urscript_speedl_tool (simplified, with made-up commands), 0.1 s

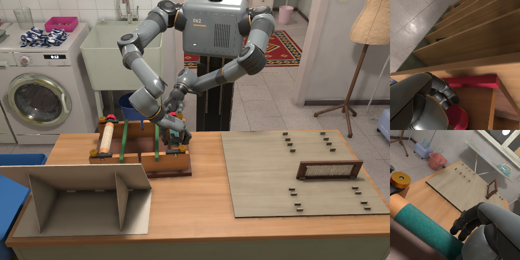R -69 743 928, 0 100 0, 100 0 9, 49, tips 16 14 123, 27 79 124, 6 79 124, -13 40 64. L -82 748 1101, 5 -1 -100, 70 -71 4, 54, tips 16 -11 123, 27 -82 125, 6 -82 125, -13 -40 64. Base. Camera 839, 1 60 80, 100 -1 0

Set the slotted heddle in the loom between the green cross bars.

right: speedl(in_tool([0.000, 0.000, 0.000, 0.00, 0.00, 0.00]), a=5)
right: rq_move(128)
right: set_thumb([0.000, 0.000, 0.000])
right: set_index([0.000, 0.000, 0.000])
right: set_middle([0.000, 0.000, 0.000])
right: set_ring([0.001, -0.001, 0.012])
left: speedl(in_tool([0.000, 0.000, 0.000, 0.00, 0.00, 0.00]), a=5)
left: rq_move(115)
left: set_thumb([0.009, -0.011, 0.000])
left: set_index([0.000, 0.000, 0.000])
left: set_middle([0.000, 0.000, 0.000])
left: set_ring([0.001, 0.001, 0.012])
set_base([0.000, 0.000, 0.00])
